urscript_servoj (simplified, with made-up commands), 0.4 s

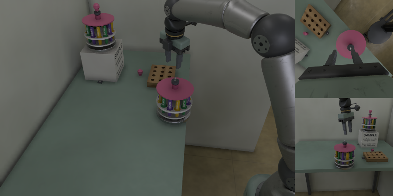R joints 30 21 -19 82 2 73 83, 423 -393 246, 0 -13 -99, -75 65 -8, 46. Torso joints 464. Base. Camera 378 486 767, 13 -77 -62, -99 -15 -2
servoj([0.5216, 0.3733, -0.3294, 1.4258, 0.0333, 1.2662, 1.4550])
rq_move(149)
set_torso([0.464])
set_base([0.000, 0.000, 0.0000])

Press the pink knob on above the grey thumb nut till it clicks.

servoj([0.5725, 0.5040, -0.2939, 1.2676, -0.0117, 1.1713, 1.1909])
